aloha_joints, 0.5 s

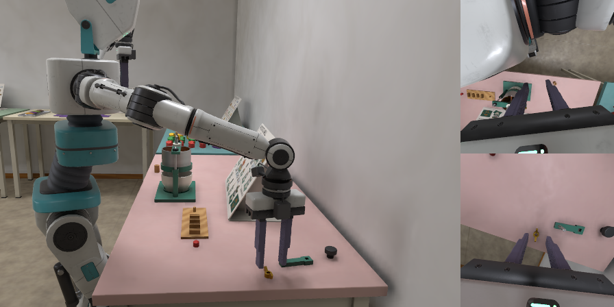R joints 80 78 -101 52 -78 72 -109, 377 -690 45, 0 0 -100, 99 -15 0, 47. L joints 145 47 -89 130 146 -97 81, 207 160 387, 0 1 -100, 10 99 1, 46. Torso joints 384. Base. Camera -62 -1310 474, 45 87 -23, 89 -45 4
[2.538, 0.819, -1.552, 2.263, 2.547, -1.689, 1.407, 0.36, 1.398, 1.363, -1.767, 0.910, -1.366, 1.265, -1.900, 0.37, 0.384, 0.000, 0.000, 0.000]

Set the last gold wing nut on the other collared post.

[2.538, 0.818, -1.553, 2.263, 2.547, -1.688, 1.407, 0.36, 1.360, 1.356, -1.773, 0.914, -1.347, 1.223, -1.895, 0.37, 0.384, 0.000, 0.000, 0.000]
